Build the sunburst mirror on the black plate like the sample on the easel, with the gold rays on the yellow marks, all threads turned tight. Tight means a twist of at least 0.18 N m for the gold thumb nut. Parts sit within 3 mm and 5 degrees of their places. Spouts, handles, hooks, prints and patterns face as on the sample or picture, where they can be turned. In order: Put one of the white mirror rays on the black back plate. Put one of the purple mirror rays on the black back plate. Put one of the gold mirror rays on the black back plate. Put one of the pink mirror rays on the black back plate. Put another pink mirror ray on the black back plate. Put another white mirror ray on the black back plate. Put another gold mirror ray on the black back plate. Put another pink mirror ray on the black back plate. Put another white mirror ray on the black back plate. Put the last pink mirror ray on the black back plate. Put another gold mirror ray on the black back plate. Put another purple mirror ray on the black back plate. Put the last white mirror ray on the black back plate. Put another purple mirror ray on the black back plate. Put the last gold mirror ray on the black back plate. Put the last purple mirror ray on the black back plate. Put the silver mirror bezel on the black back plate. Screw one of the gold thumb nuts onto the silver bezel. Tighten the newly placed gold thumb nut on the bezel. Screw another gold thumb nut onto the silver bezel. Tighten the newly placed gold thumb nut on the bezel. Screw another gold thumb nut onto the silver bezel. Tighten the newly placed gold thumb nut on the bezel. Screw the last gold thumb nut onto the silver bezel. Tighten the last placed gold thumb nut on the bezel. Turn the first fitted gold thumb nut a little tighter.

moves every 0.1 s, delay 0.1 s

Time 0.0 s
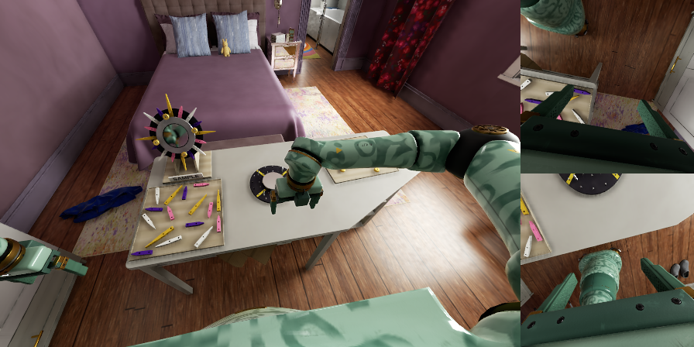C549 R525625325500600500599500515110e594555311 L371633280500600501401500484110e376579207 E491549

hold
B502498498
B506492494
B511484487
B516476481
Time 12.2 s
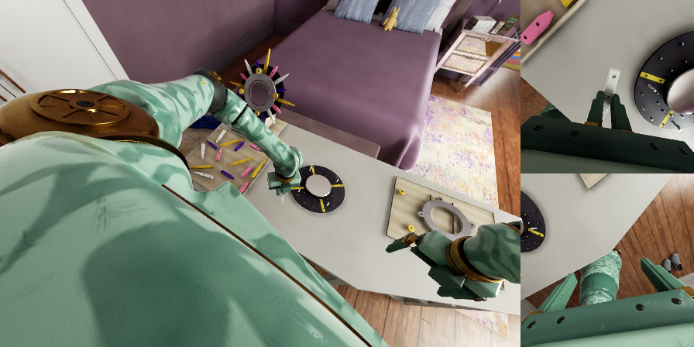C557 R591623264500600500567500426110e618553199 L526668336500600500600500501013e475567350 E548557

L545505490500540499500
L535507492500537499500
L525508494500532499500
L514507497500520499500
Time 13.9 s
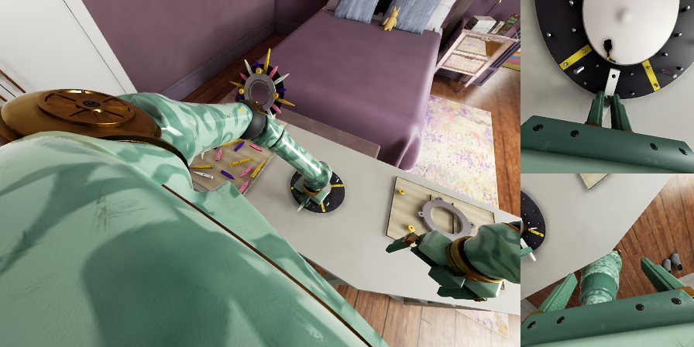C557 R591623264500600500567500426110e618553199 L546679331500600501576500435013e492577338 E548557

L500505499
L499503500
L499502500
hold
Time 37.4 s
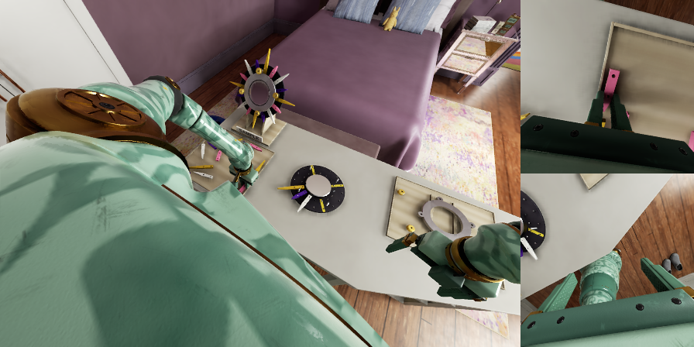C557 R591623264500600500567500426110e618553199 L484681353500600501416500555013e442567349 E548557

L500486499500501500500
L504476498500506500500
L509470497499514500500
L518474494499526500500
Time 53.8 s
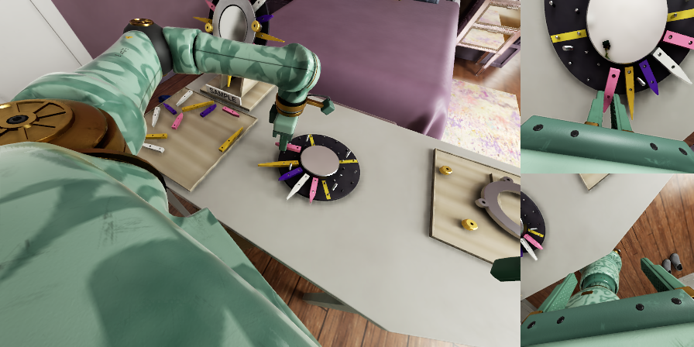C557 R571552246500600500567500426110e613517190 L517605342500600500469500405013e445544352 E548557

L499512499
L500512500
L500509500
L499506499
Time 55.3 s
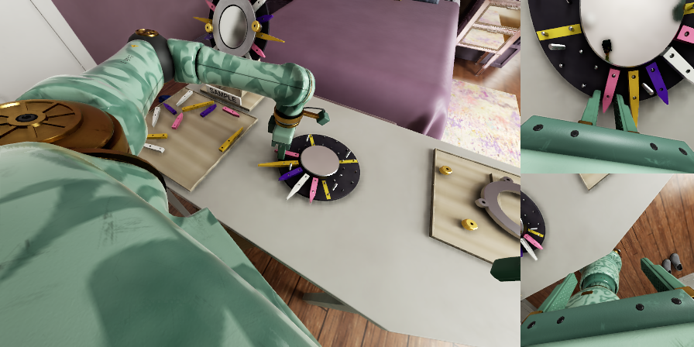C557 R571552246500600500567500426110e613517191 L517611342501600500469500405024e445547352 E548557

L500492500
L498482500500499500500
L494471501500496500500
L485470505500490500500
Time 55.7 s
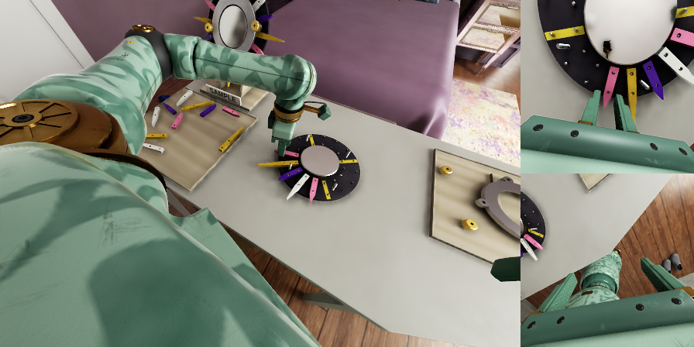C557 R571552246500600500567500426110e613517191 L516604342501600500472500404024e444544352 E548557

L474477509500482500500
L461487514500476500500
L450495518500473501500
L443499519499472501500
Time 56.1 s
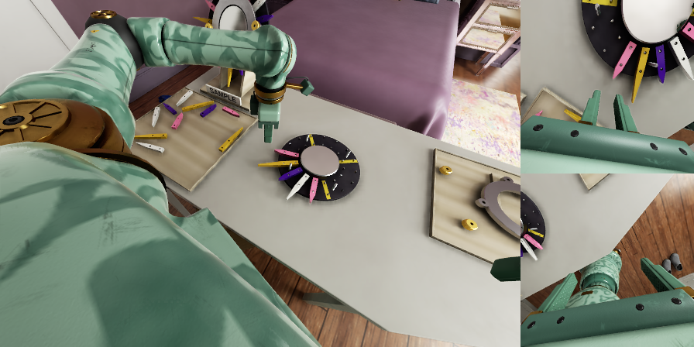C557 R571552246500600500567500426110e613517190 L500597348501600500505500400024e427539348 E548557

L441500520500472500500
L441500520500473500500
L441500520500473501500
L442499521500472501500
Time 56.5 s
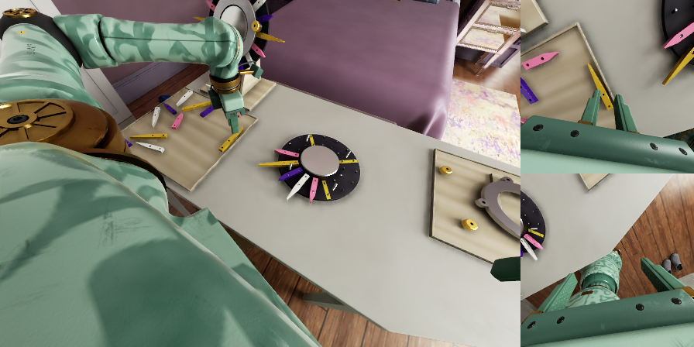C557 R571552246500600500567500426110e613517190 L474597357501600500546500411024e405535335 E548557

L442499521500472501500e468495469
L441500520500473501500
L441500520500473500500
L442500520500472500500
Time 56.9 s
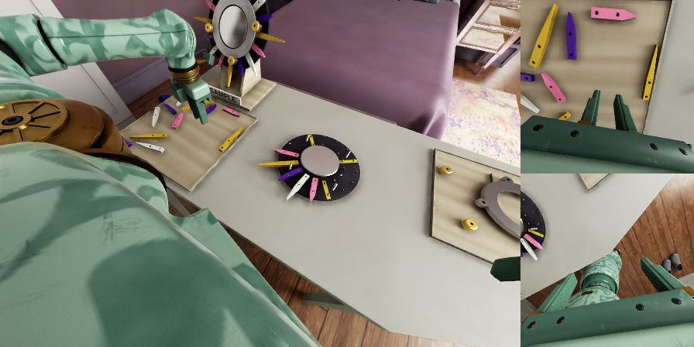C557 R571552246500600500567500426110e613517190 L448598366501600500578499438024e392532321 E548557

L442500520500472501500e486497479
L442502520500473501500e489499482
L443506520501473501500e492500486
L447509519501473501500
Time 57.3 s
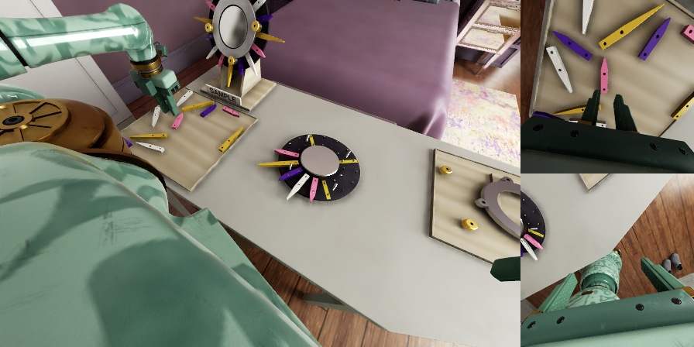C557 R571552246500600500567500426110e613517190 L423599375501600500597499476024e387531313 E548557

L455510516500473501500
L466510512500477501500
L478508508501483501500
L488504504501490501500
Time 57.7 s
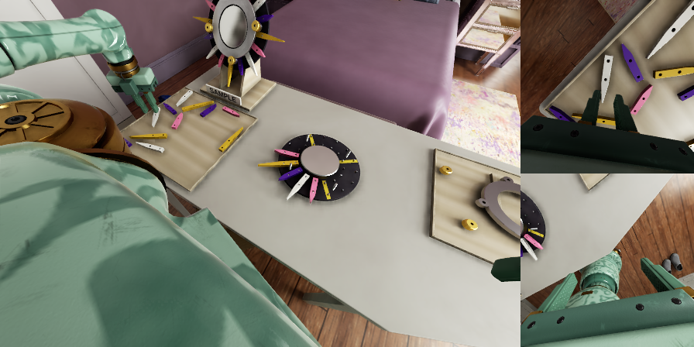C557 R571552246500600500567500426110e613517190 L407603380501600500599499510024e387531313 E548557

hold
hold
L501500500
hold
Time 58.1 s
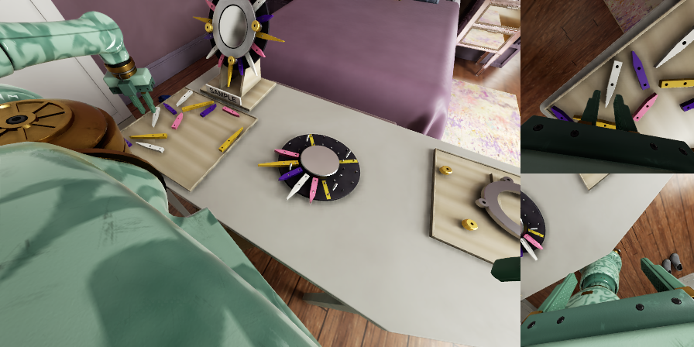C557 R571552246500600500567500426110e613517190 L406604381500600500599500513024e387531313 E548557

hold
L501503502
L502506505
L502510505
L502513505
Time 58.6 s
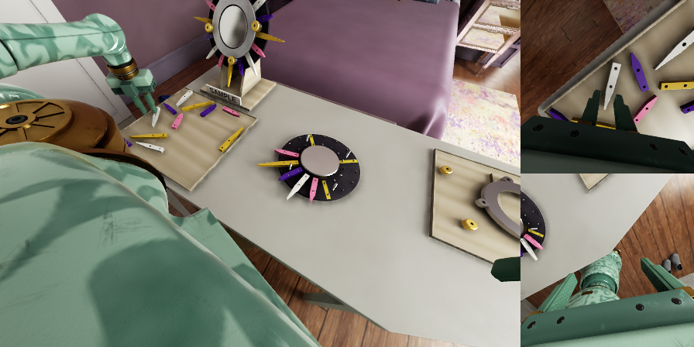C557 R571552246500600500567500426110e613517190 L407606382500600500599500513024e388532315 E548557

L502513503
L501511501
L500507500
L500504500
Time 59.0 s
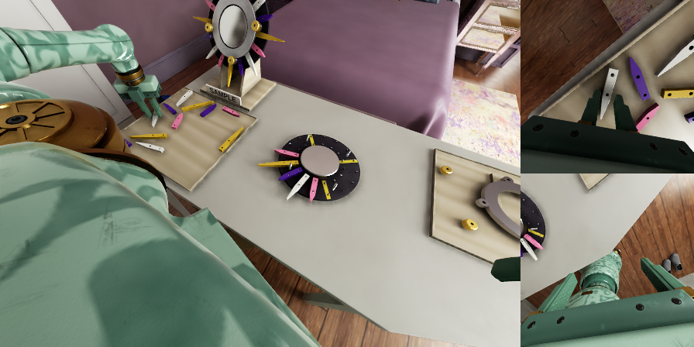C557 R571552246500600500567500426110e613517190 L407611383500600500599500513024e390532317 E548557

L500502500
hold
hold
L500499499500500499476
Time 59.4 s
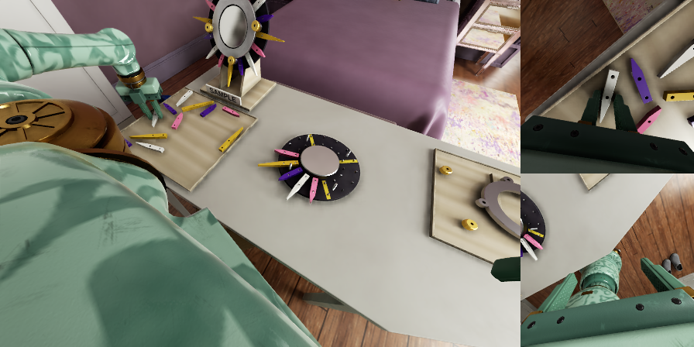C557 R571552246500600500567500426110e613517190 L407612383500600500599500513024e390533317 E548557

hold
hold
L499500500
hold
hold
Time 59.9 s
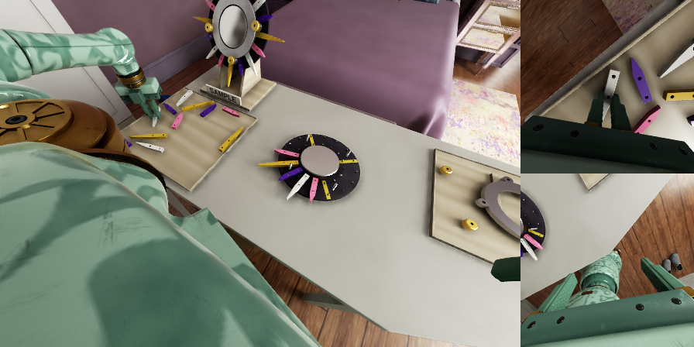C557 R571552246500600500567500426110e613517191 L407612383501600500599499513013e390533317 E548557

L500494500e499502499
L501486499e497501495
L506475497500499500500
L513468494500497500500
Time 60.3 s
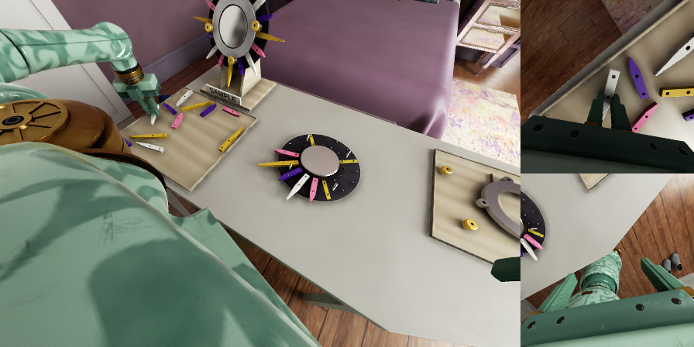C557 R571552246500600500567500426110e613517190 L408606383501600500599499514013e389532315 E548557

L526472488499495500500
L539481483499494500500
L550490479499493500500e502496503
L555497476500493500500e504499507
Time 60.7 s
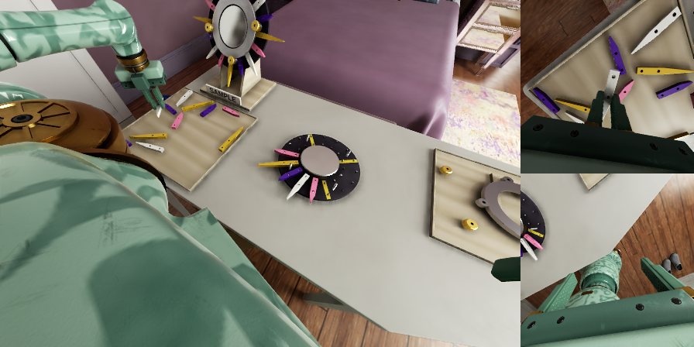C557 R571552246500600500567500426110e613517191 L424597376500600500597500523013e388529314 E548557

L558499475500493500500e508501513
L558500474499493499500
L559501474499493499500
L559500474500493499500
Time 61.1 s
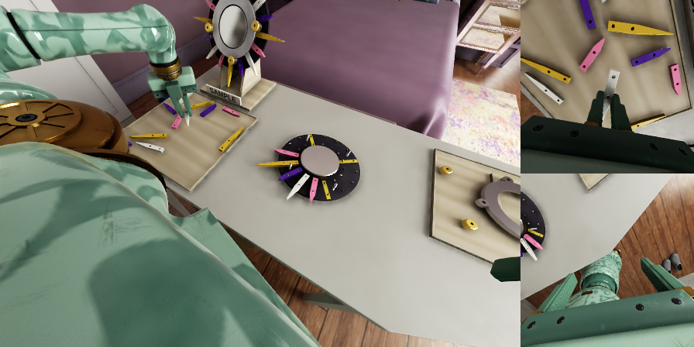C557 R571552246500600500567500426110e613517191 L449597365500600500594500533013e393529322 E548557

L558500474500493499500
L558500474499493500500
L559500475499492500500
L558500475500492499500
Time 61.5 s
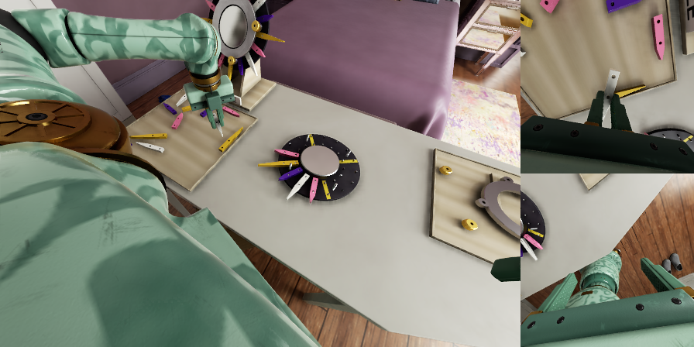C557 R571552246500600500567500426110e613517191 L475597354500600500590500543013e406534335 E548557

L557499474500493499500
L558499474500493499500e552516529
L558500475500492500500
L558499475500492500500
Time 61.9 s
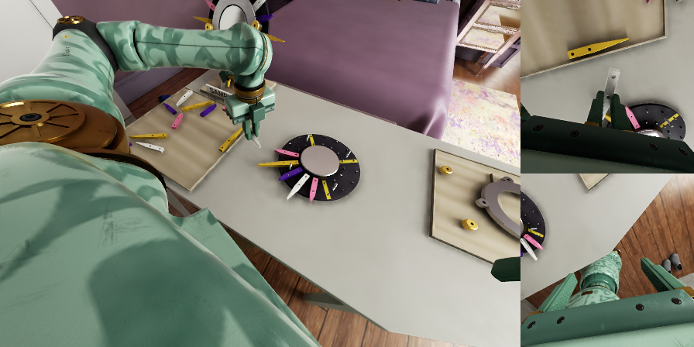C557 R571552246500600500567500426110e613517191 L500597343500600500585500553013e428542348 E548557

L557499474500493499500
L557499474500493499500
L557499474500492499500
L558499474500492499500
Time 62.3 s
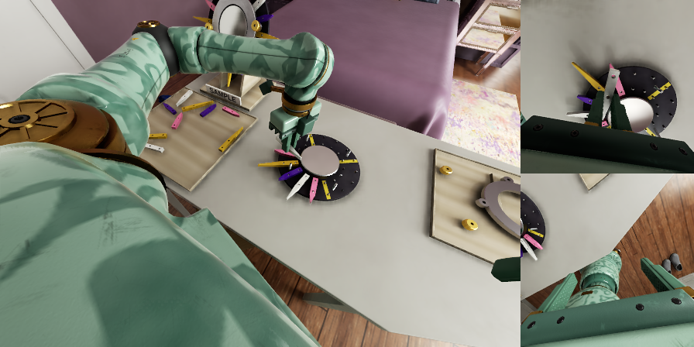C557 R571552246500600500567500426110e613517191 L525596332500600500578500562013e456545353 E548557

L558500475500493499500
L557500475500493499500
L554503476500493499500
L549505478500493499500
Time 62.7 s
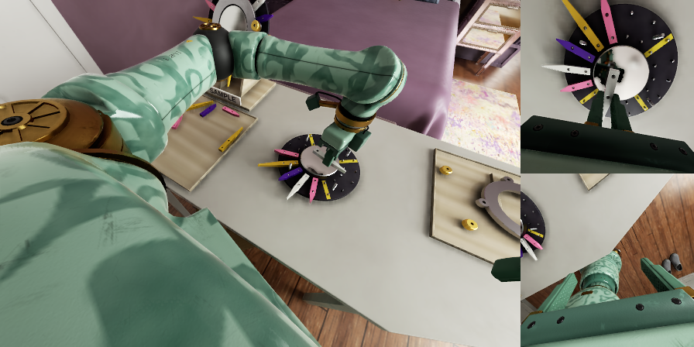C557 R571552246500600500567500426110e613517191 L550597321499600500572500570013e483544348 E548557

L539507483499493499500
L529508488499494499500
L516507493500496499500
L506504497
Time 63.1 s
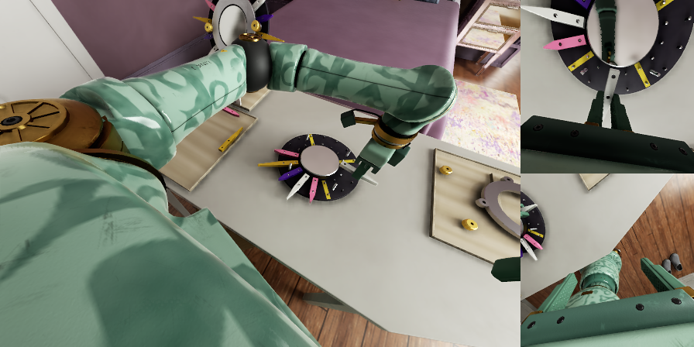C557 R571552246500600500567500426110e613517191 L564600316500600500565500576013e496546341 E548557

L501502500
hold
hold
hold
L499503500
